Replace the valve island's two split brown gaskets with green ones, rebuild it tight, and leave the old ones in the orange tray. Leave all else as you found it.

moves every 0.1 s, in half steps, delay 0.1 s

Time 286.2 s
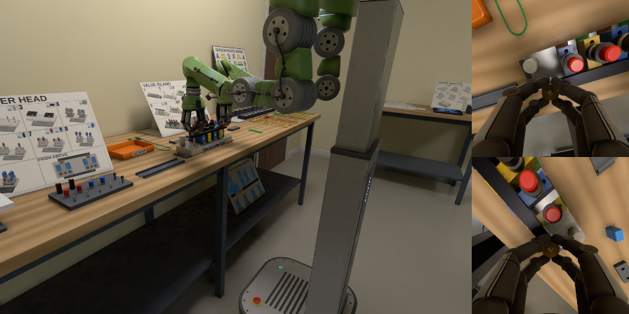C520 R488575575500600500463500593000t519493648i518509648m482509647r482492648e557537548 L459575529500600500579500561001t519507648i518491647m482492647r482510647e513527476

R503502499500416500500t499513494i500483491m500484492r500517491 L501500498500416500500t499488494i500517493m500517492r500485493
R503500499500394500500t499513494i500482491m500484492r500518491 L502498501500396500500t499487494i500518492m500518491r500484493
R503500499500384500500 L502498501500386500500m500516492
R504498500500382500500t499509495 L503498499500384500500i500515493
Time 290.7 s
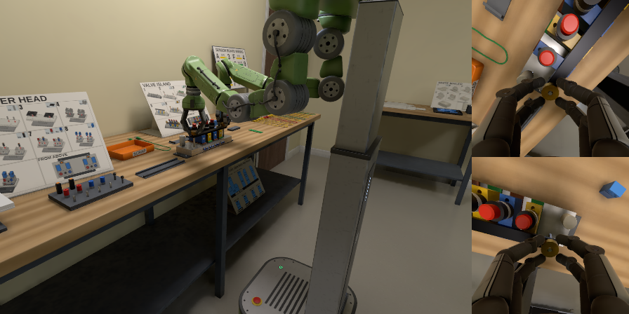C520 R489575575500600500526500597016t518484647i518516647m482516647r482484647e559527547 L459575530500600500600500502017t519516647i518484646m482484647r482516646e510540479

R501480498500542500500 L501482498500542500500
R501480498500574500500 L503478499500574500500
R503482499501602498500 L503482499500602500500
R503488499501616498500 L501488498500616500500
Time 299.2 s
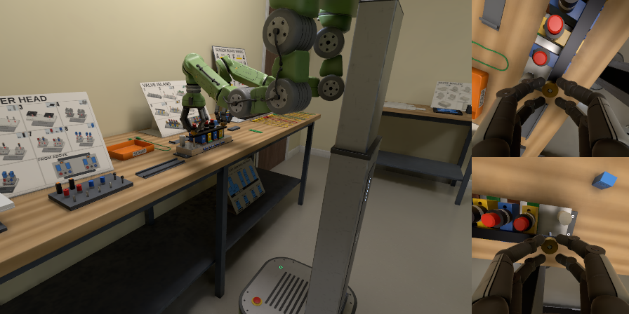C520 R489572575500600500547500589017t518484646i518517646m482516646r482484646e559526548 L459572530500600500598500479016t519516646i518484647m482484647r482516646e511535478

R503492499500618500500 L503492499500618500500
R503498499500618500500 L501496498500618500500
R501498498500618500500 L500498500500618500500
R500498500501618498500 L503498499500618500500
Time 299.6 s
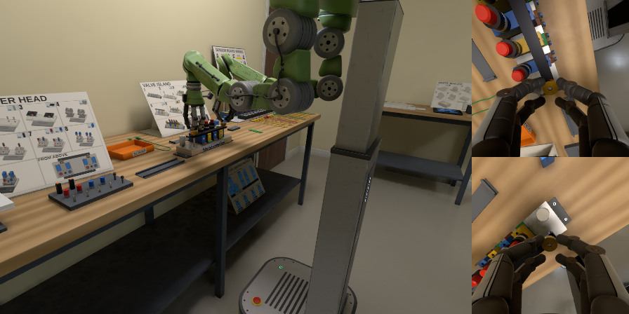C520 R489570575500600500597500523017t518484646i518517646m482516646r482484646e558530548 L459570530500600500549500413016t519516646i518484647m482484647r482516646e512529478

R500498500501618498500 L503498499500618500500
R503498499500618500500 L503498499500618500500e500488500
R503500497500618500500e495512502 L503500499500620500500e497498501
R503500499500618500500e497500501 L503500499500620500500e497502501
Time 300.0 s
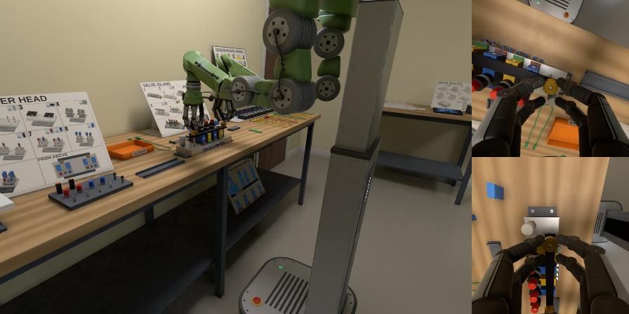C520 R488570575500600500579500439017t518484646i518517646m482516646r482484646e556534549 L459570530500600500464500407016t519516646i518484647m482484647r482516646e513526477

R500498500500618500500e499494502 L501498498500618500500e497502503
R501500498500620500500 L501498498500618500500
R503498499500618500500e495506502 L503498499500618500500e497498501
R503498499500618500500e497500501 L503498499500618500500e497504503
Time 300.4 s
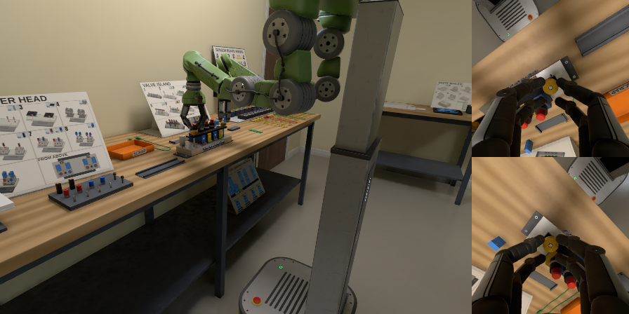C520 R488570575500600500503500400017t518484646i518517646m482516646r482484646e556535549 L459570530500600500405500469016t519516646i518484647m482484647r482516646e513525477

R503500499500618500500e497496501 L503500499500618500500e497504503
R501498498500618500500e497496501 L501498498500618500500e497502501
R503498499500620500500e497496501 L501498498500620500500e497502501
R503498499500620500500 L503498499500620500500
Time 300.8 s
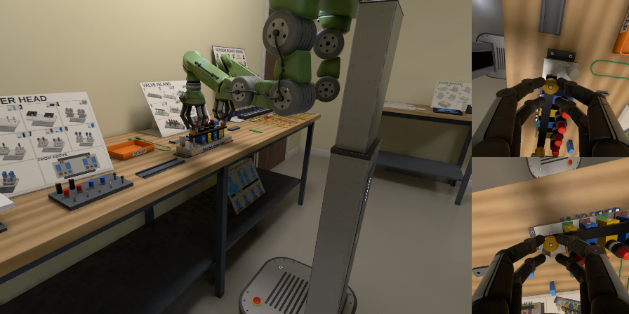C520 R488570575500600500425500434017t518484646i518517646m482516646r482484646e556534549 L459570530500600500416500554016t519516646i518484647m482484647r482516646e512526477

R503500499500618500500e495506502 L503500499500620500500e500500500
R501498498500618500500 L503500499502618501500e497506501
R503498499500618500500e497498501 L503498499502618501500e497504501
R503500499502618501500e499496502 L501498498500618500500e497500501
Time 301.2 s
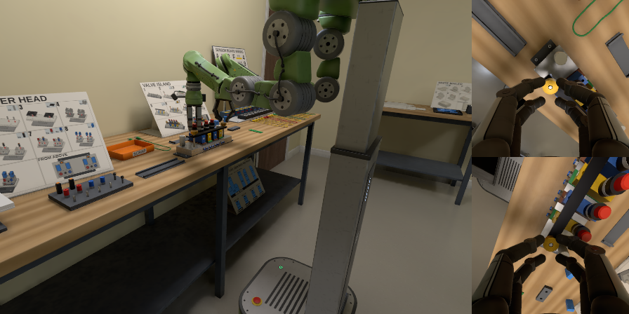C520 R489570575501600500401501516017t518484646i518517646m482516646r482484646e556535549 L459570530500600500488500599016t519516646i518484647m482484647r482516646e512526477

R503504499502618501500e501496498 L501504498500618500500e497502501
R501510498499602502500t500504500i500496500m500496500r500504500 L503510499500602500500t500496500i500505500m500505500r500496500
R501516498499576502500 L503518499500576500500
R503518499500544500500t500504500i500496500m500495500r500505500 L501520498500544500500t500496500i500505500m500505500r500496500
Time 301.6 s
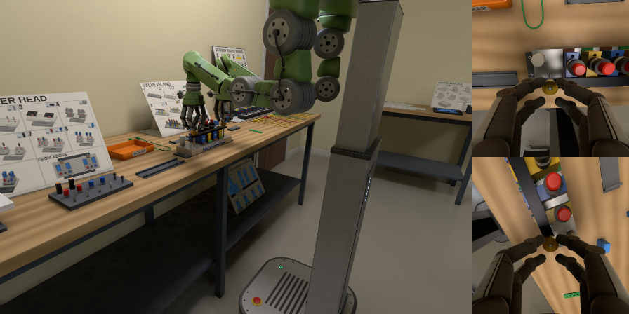C520 R488571575500600500446500584015t518485646i518516646m482515646r482485646e556535549 L459571530500600500566500575014t519515646i518485647m482485647r482515646e513526477

R503516499500518500500t500504500i500496500m500495500r500505500 L501516498500518500500t500496500i500505500m500505500r500495500
R503510499t500504500i500496500m500495500r500505500 L503508499t500496500i500505500m500505500
Rt500505500i500496500m500495500r500505500 L503504499t500496500i500499500m500505500r500495500
R502502501500486500500t500505500i500495500m500495500r500505500 L503502499500484500500t500495500i500499500m500505500r500501500
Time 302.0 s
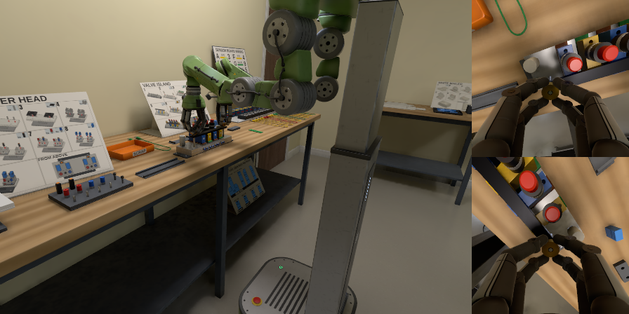C520 R488575575500600500464500593006t518490647i518511646m482510647r482491647e556539549 L459574529500600500580500560004t519510647i518490647m482491647r482510647e513527476

R502502501500460500500t500505500i500495500m500495500 L503502499500460500500t500495500m500505499r500501500
R503500499500430500500i500494500 L503500499500432500500t500497498i500506498m500506497r500495498
R503500499500404500500t500505498i500494498m500495498r500507497 L503500499500404500500t499493496i500513495m500513494r500487495
R503502499500390500500t499509496i500487494m500488494r500514494 L503500499500390500500t499489494i500519492m500518491r500482492
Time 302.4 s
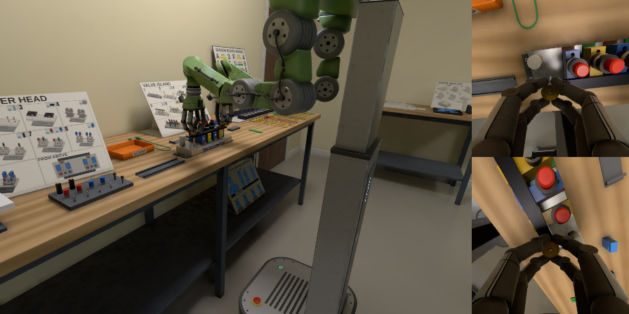C520 R488575575500600500439500580000t519493647i518510648m482506647r482492648e556538549 L459575530500600500560500580001t519507647i518490647m482493647r482509646e513528477

R503500499500384500500t499513494i500481491m500482491r500520491 L503498499500384500500t499489495m500518491r500483492
R503500499500384500500t499513494i500481490m500482491r500520490 L502498501499384502500
R503500499500384500500 L502498501499384502500
R503498499500382500500i500482491e500492500 L502498501500384500500e497506503
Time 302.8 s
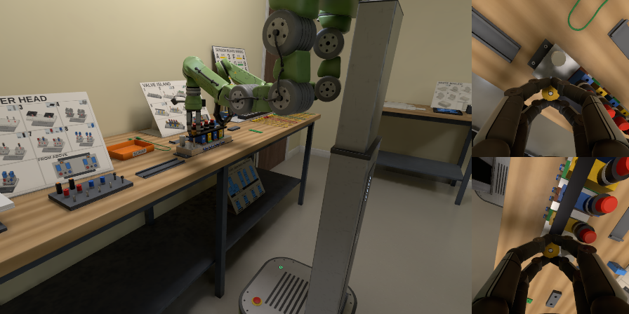C520 R488575575500600500400500508000t520498646i518507647m482504646r482495647e557534548 L459575529500600500481500598000t519506646i518494646m482496646r482504645e512533477

R503498499500384500500 L502498501500384500500e497496501
R503498499499386502500 L503496499500384500500
R503498499499384502500 L503496499500384500500
R504498500500384500500 L503498499500384500500
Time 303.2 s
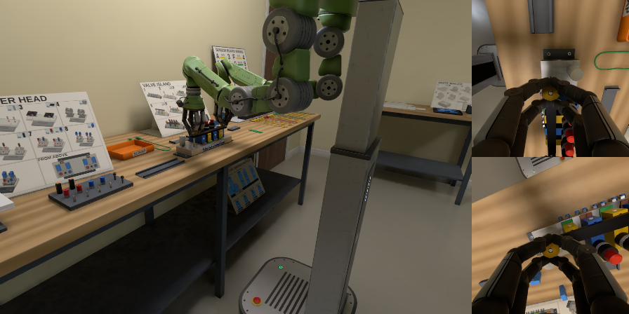C520 R488575575500600500429500430000t520499646i518507647m482503646r482495647e558531548 L459575530500600500413501549000t519506646i518494646m482496646r482504645e512534478

R504498500500384500500 L503498499499384502500
R505498498500384500500 L503498499499386502500
R505498498500384500500e500490500 L503498499500384500500
R504498500500384500500e497500501 L503498499500384500500
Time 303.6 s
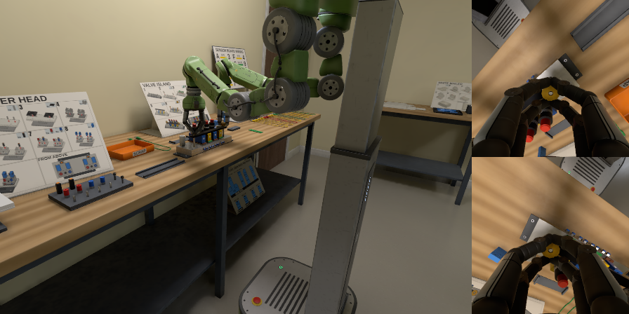C520 R488575575500600500508500400000t520499645i518507647m482503646r482495647e559527548 L459575530500600500406500466000t519506646i518494646m482496646r482504645e511539479

R504498500500384500500e497504501 L503498499500384500500
R504498500502384501500 L503498499500384500500
R504498500502386501500e497500501 L503498497500384500500
R504498500500384500500e497504503 L503498497500384500500
